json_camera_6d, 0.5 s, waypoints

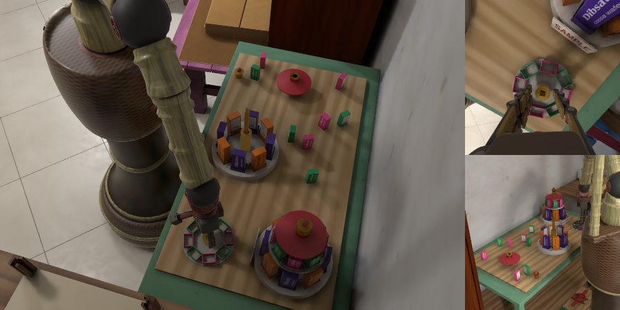R -72 236 1236, 0 54 84, 34 79 -51, 48. Base. Camera 1986, 0 -54 -84
{"arm": {"position": [-0.072, 0.236, 1.236], "rotation": [0.940, -0.286, 0.186, 0.341, 0.789, -0.511], "gripper": 0.048}, "base": [0.000, 0.000, 0.000]}

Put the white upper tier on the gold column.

{"arm": {"position": [-0.072, 0.243, 1.246], "rotation": [0.943, -0.275, 0.187, 0.333, 0.792, -0.512], "gripper": 0.032}, "base": [0.000, 0.000, 0.000]}
